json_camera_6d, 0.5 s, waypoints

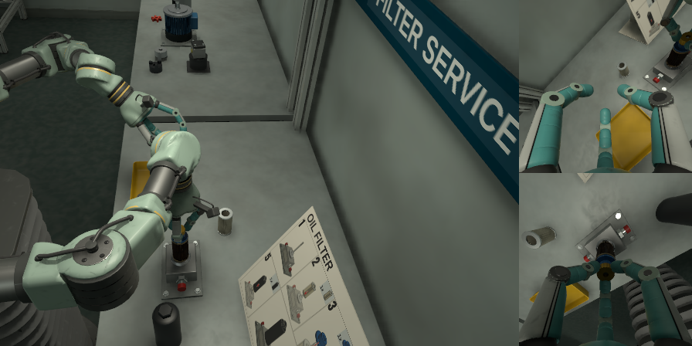R -185 130 957, -10 72 68, -85 30 -44, 20, tips 0 -17 146, 15 9 146, -17 9 146. L -218 -86 1050, 69 62 38, -19 66 -73, 41, tips 0 29 146, 25 -15 146, -25 -15 146. Base. Camera 931, 10 -72 -68
{"right": {"position": [-0.185, 0.130, 0.957], "rotation": [0.518, 0.625, -0.584, -0.849, 0.295, -0.438], "gripper": 0.020, "thumb": [0.000, -0.017, 0.146], "index": [0.015, 0.009, 0.146], "middle": [-0.017, 0.009, 0.146]}, "left": {"position": [-0.218, -0.086, 1.050], "rotation": [0.703, -0.426, -0.569, -0.189, 0.659, -0.728], "gripper": 0.041, "thumb": [0.000, 0.029, 0.146], "index": [0.025, -0.015, 0.146], "middle": [-0.025, -0.015, 0.146]}, "base": [0.000, 0.000, 0.000]}

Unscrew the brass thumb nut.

{"right": {"position": [-0.185, 0.128, 0.957], "rotation": [0.972, -0.070, 0.223, 0.209, 0.687, -0.696], "gripper": 0.005, "thumb": [0.000, -0.002, 0.138], "index": [-0.005, -0.001, 0.134], "middle": [0.004, -0.002, 0.134]}, "left": {"position": [-0.218, -0.087, 1.049], "rotation": [0.703, -0.425, -0.570, -0.189, 0.660, -0.727], "gripper": 0.042, "thumb": [0.000, 0.029, 0.146], "index": [0.025, -0.015, 0.147], "middle": [-0.025, -0.015, 0.147]}, "base": [0.000, 0.000, 0.000]}
